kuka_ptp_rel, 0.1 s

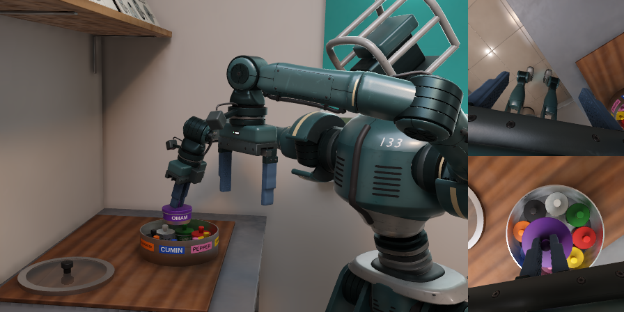R joints 75 97 -68 128 -102 97 -81, 321 -459 1017, 11 -29 -95, -93 -35 -1, 14. L joints 117 11 -94 77 -65 97 -113, 460 4 1154, 0 0 -100, 0 -100 0, 110. Torso joints 405. Base. Camera 1039 723 1361, -60 -78 -15, -80 61 3

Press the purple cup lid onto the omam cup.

R: PTP_REL {A1 -0.15, A2 0.74, A3 0.06, A4 1.25, A5 -0.01, A6 -0.20, A7 0.34}
R: GRIP(0.0)
L: PTP_REL {A1 0.01, A2 0.06, A3 0.01, A4 0.11, A5 0.00, A6 -0.03, A7 0.04}
